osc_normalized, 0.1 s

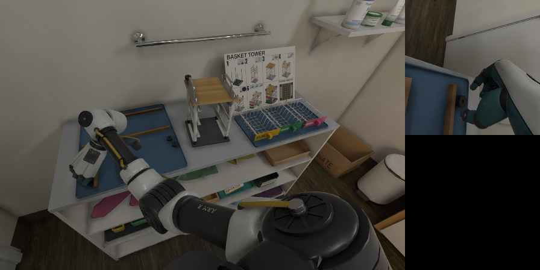R 585 -26 49, 39 31 -87, -61 79 0, 22, tips 15 21 124, 15 73 125, 6 43 74, -10 41 66, -22 39 59. Base. Head -43 43. Camera 85 -59 627, 49 -50 -72, -68 -73 4

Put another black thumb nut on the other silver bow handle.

[0.005, 0.004, -0.012, 0.000, 0.000, 0.000, 0.54, 0.000, 0.000, 0.000, 0.000, 0.000, 0.000, 0.000, 0.000, 0.000, 0.000, 0.000, 0.000, 0.000, 0.000, 0.000, 0.000, 0.000, 0.000, 0.000, 0.000]
